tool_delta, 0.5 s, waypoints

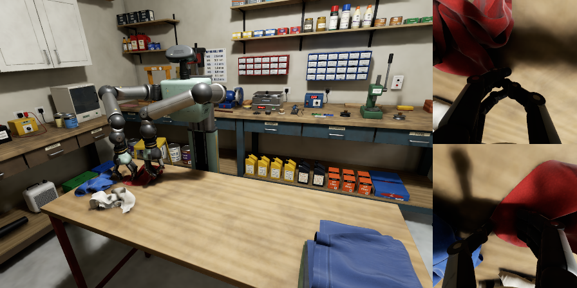R -529 603 1087, 1 100 0, 100 -1 2, 43, tips 0 -31 145, 23 30 147, 0 30 147, -23 30 147. L -349 560 1039, 0 100 1, 100 0 1, 0, tips 0 2 143, 23 2 144, 0 -14 149, -23 1 144. Base. Camera 1463, -2 37 93, 100 5 0

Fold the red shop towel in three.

R500499503499500500496t500503500i500498500m500498500r500498500 L500500500t500491495i500500500m500514494r500500500 B500500500
